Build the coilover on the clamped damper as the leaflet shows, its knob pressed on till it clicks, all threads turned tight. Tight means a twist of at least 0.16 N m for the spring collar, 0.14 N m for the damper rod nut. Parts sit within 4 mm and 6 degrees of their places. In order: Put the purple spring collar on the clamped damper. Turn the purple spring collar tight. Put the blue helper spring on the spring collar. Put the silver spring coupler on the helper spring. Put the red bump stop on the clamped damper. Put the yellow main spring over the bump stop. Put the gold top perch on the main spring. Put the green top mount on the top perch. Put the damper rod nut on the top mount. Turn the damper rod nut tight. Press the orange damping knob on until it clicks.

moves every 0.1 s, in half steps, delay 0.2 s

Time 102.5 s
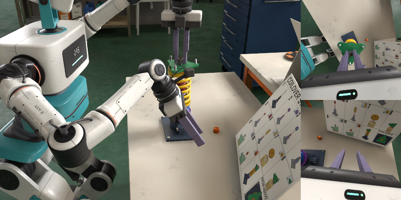C527 R537637452554584498496500400047e451603400 L526596510500600501595500468019e486544572

L498500500500614502500
L498500500500614502500
L498500500500614500500
L498500500500614500500e506508503
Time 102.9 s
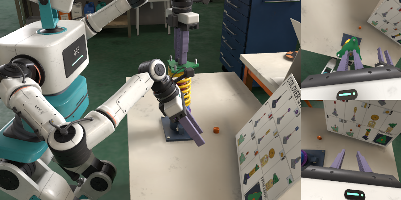C527 R537637452554584498496500400047e451603400 L526596510500600500537500407019e488548572

L498500500500614502500
L498500502500614502500
L498500502500612500500e502506502
L498500502500612500500e498496502
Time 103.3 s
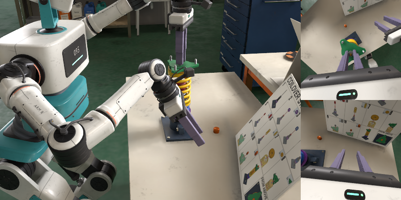C527 R537637452554584498496501400047e451603400 L526596510500600500452500412019e490550572

L498500502500612500500
L498500502500612500500e504504500
L498500502502612500500e498496498
L498500502502612500500
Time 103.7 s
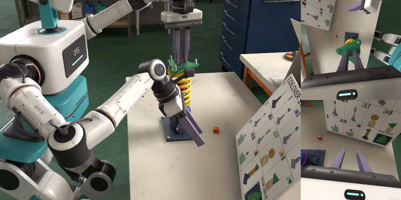C527 R537637452554584498496501400047e451603400 L526596510501600499402500480019e490551573

L498500502502614500500e500500498
L500500502500614500500e496492502
L500500502500612500500
L500500502502612500500
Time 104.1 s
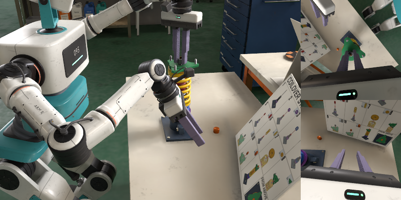C527 R537637452554584498496501400047e451603400 L526596510500600500422500562019e490551573

L500500502502612500500e498498498
L500500502500612500500
L500500500500612500500
L500500500500608500513
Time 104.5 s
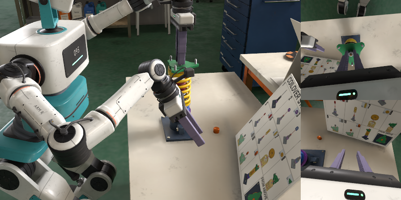C527 R537637452554584498496501400047e451603400 L526596510500600500497500600019e490551573

L500500500500582500500
L500500500500550500500
L500500500500524500500
L500500500500508500500
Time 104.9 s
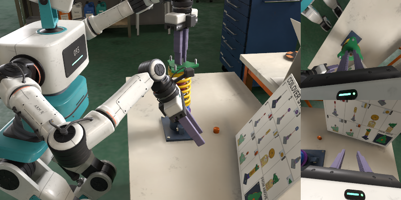C527 R537637452554584498496500400047e451603400 L526596510500600500567500574025e492553572

hold
hold
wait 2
L500500500500452500500e494488501
L500500500500404500500
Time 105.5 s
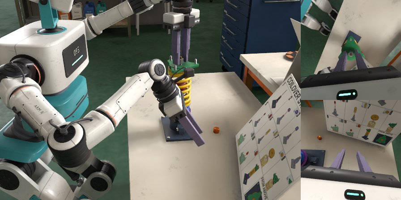C527 R537637452554584498496500400047e451603400 L526596510500600500575500566032e492554572

L500498500500390500500
L500500500500388500500
L500500500500388500500
L500500500500388500500
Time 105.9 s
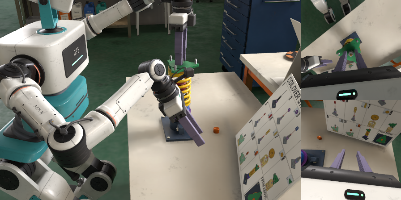C527 R536637452554584498496501400047e451603400 L526596510500600500527500596032e491551572

L500500500500388500500e490482501
L500500500500388500500
L500498500500388500500
L500500500498390500500
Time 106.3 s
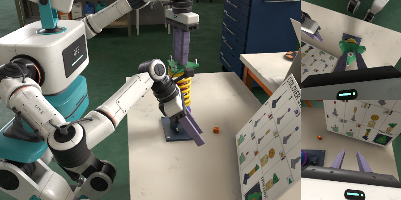C527 R537637452554584498496500400047e451603400 L526596510500600500444500583032e489549572

L500500500500390500500
L500500500500388500500e486482496
L500500500500388500500
L498498500500388500500
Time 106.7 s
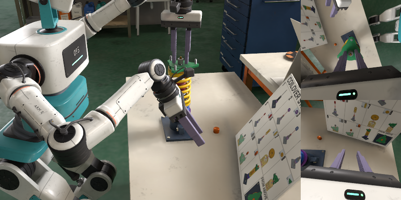C527 R537637452554584498496500400047e451603400 L526596510500600500401500511032e487546572

L500498500500388500500
L500500500500390500500
L500500500500390500500e484478496
L500500500500388500500
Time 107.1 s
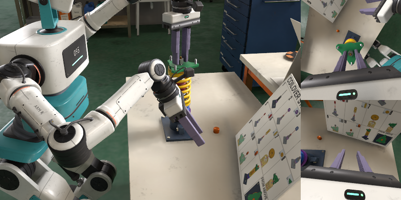C527 R537637452554584498496501400047e451603400 L526596510500600500427500431032e485542571

L500498500500388498500
L500500500500388500500
L500500500500388500500
L500500500500390500500e482482486
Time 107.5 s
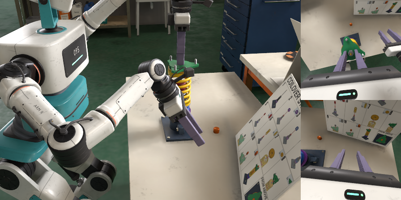C527 R537637452554584498496500400047e451603400 L526596510500600500505500400032e481538570

L500500500500390500500
L500498500500388500500e493494493
L500500500500388500500e500500498
L500500500500394500484e500500498
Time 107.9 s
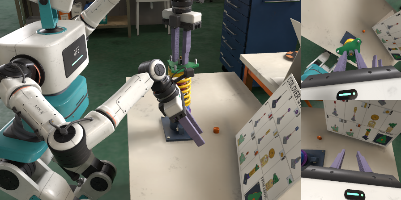C527 R536637452554584498496500400047e451603400 L526596510500600500579500439032e478534568

L500500500500420500500
L500500500500456500500
L500500500500524500500
L498500500500584500500
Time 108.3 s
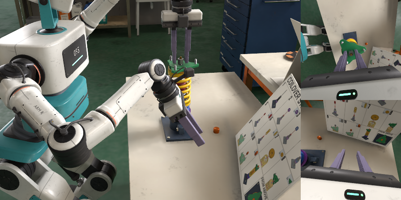C527 R537637452554584498496501400047e451603400 L526596510500600500599500510021e477534567

L498500500500608500500
L498500500500612500500
L498500500500614500496
L498500500500614500500
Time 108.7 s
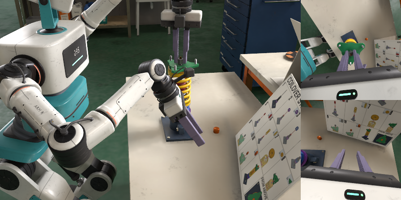C527 R537637452554584498496501400047e451603400 L526596510501600500593499464019e479536569

L498500500500612500500e513514508
L498500500500612500500
L498500500500614500500
L498500500500612500500
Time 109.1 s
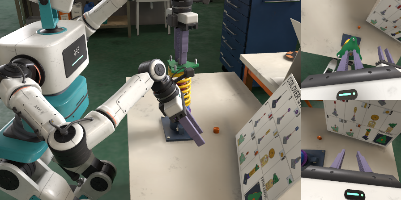C527 R537637452554584498496501400047e451603400 L526596510501600500533500406019e483540571

L498500500500612500500
L498500502502612500500e508512501
L498500502502612500500
L498500502500612500500
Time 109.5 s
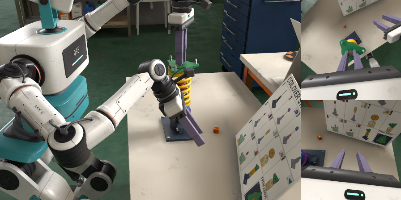C527 R537637452554584498496501400047e451603400 L526596510501600500449500414019e486544572

L498500502500612502500
L498500502502614500500
L498500502500614500500
L498500502500612502500e506510499
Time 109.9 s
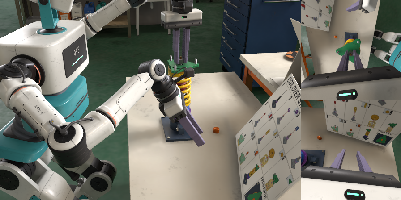C527 R537637452554584498496501400047e451603400 L526596510500600500401500483019e488547573

L498500502502612500500
L498500502502612500500
L498500502500612502500
L498500502500612500500e500498500
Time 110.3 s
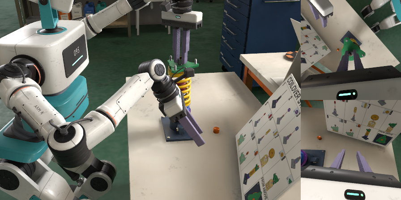C527 R537637452554584498496501400047e451603400 L526596510500600500424501565019e490550573

L498500502502612500500
L500500500502612500500e500502498
L498500500500612500500
L498500500500608500513
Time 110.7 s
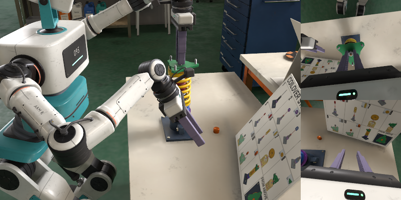C527 R537637452554584498496501400047e451603400 L526596510500600500500500600019e490551573

L498500500502582500500
L498500500500552500500
L500500500500524500500
L502500502500506500500
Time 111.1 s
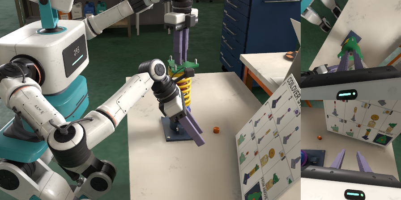C527 R537637452554584498496500400047e451603400 L526596510500600500570500572027e491553572

hold
L500500500
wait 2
L500500500500452500500
L500500500500404500500
